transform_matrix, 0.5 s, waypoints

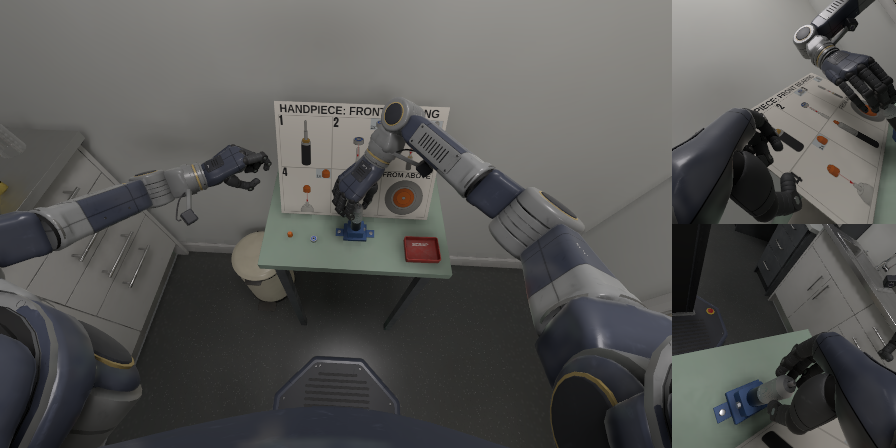R 499 -29 114, 0 -1 -100, -63 77 -1, 29, tips 14 25 124, 21 68 125, 4 68 125, -12 69 122, -28 70 109. L 560 202 162, 37 -60 -71, -37 60 -71, 16, tips 17 -25 106, 17 -69 108, 6 -43 75, -10 -40 66, -22 -39 59. Base. Head 3 58. Camera 104 6 692, 52 2 -85, 5 -100 0
right matrix: -0.774 -0.633 0.004 0.499 -0.633 0.774 -0.011 -0.029 0.004 -0.010 -1.000 0.114; gripper: 0.029; thumb: 0.014 0.025 0.124; index: 0.021 0.068 0.125; middle: 0.004 0.068 0.125; ring: -0.012 0.069 0.122; little: -0.028 0.070 0.109
left matrix: -0.850 -0.372 0.372 0.560 -0.526 0.602 -0.600 0.202 -0.001 -0.706 -0.708 0.162; gripper: 0.016; thumb: 0.017 -0.025 0.106; index: 0.017 -0.069 0.108; middle: 0.006 -0.043 0.075; ring: -0.010 -0.040 0.066; little: -0.022 -0.039 0.059
base: 0.000 0.000 0.000
head: 0.048 1.018

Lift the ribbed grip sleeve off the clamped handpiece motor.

right matrix: -0.929 0.369 -0.002 0.499 0.369 0.929 -0.007 -0.029 -0.001 -0.007 -1.000 0.114; index: 0.022 0.069 0.125; middle: 0.004 0.069 0.125; little: -0.028 0.071 0.109
left matrix: -0.850 -0.372 0.372 0.559 -0.526 0.603 -0.600 0.201 -0.001 -0.706 -0.708 0.162; thumb: 0.018 -0.025 0.107; middle: 0.006 -0.043 0.073; ring: -0.010 -0.040 0.065
base: 0.000 -0.001 0.000
